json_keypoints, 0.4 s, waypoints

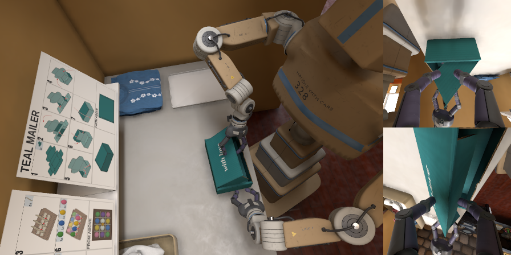R 372 -80 963, 37 31 -87, -91 33 -27, 43, tips 0 -31 145, 0 29 146. L 430 78 936, -24 -67 -71, 94 -34 0, 25, tips 0 21 146, 0 -20 147. Base. Camera 643 197 1942, -17 -43 -89, -85 52 -9
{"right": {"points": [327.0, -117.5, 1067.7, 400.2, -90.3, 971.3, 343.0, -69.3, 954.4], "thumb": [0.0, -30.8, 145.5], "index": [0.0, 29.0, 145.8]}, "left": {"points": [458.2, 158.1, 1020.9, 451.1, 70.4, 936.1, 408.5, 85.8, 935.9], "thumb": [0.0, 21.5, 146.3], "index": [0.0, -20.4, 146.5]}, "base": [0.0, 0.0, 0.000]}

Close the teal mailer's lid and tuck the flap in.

{"right": {"points": [323.0, -116.3, 1061.4, 391.1, -87.4, 963.9, 348.0, -71.6, 950.2], "thumb": [0.0, -27.0, 145.5], "index": [0.0, 27.2, 145.9]}, "left": {"points": [458.6, 165.8, 1026.5, 451.7, 78.1, 941.7, 408.7, 93.6, 941.5], "thumb": [0.0, 21.7, 146.3], "index": [0.0, -20.6, 146.6]}}
